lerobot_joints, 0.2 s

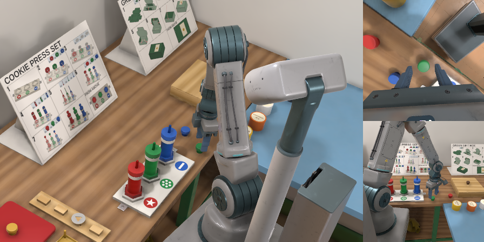R joints 23 26 -25 128 23 29 65, 339 -269 45, 0 0 -100, -77 64 0, 52. Torso joints 531. Base. Camera -344 1019 1367, 39 -65 -65, -78 -61 13
{"j1.pos": 22.8, "j2.pos": 26.4, "j3.pos": -24.5, "j4.pos": 128.1, "j5.pos": 22.6, "j6.pos": 29.2, "j7.pos": 64.9, "grip.pos": 48, "t1.pos": 531.2, "forward.pos": 0.0, "left.pos": 0.0, "turn_left.pos": 0.0}

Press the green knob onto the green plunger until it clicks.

{"j1.pos": 24.8, "j2.pos": 29.1, "j3.pos": -22.2, "j4.pos": 128.6, "j5.pos": 25.0, "j6.pos": 26.0, "j7.pos": 62.7, "grip.pos": 43, "t1.pos": 531.3, "forward.pos": 0.0, "left.pos": 0.0, "turn_left.pos": 0.0}
